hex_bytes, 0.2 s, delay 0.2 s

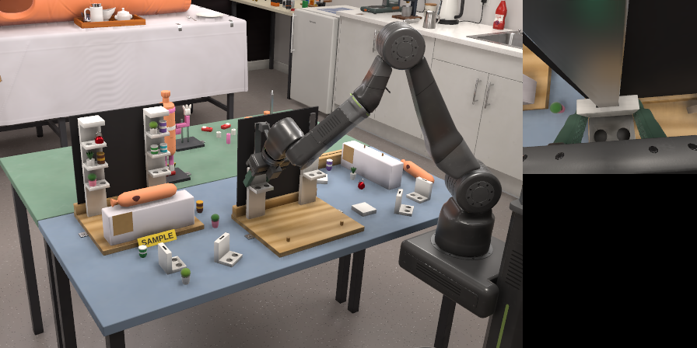R 9 711 1589, -32 80 50, 84 0 54, 57. Base. Camera 1607, 1 40 92, 100 -3 0

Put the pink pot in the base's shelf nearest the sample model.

8008027EB800800800583800800800
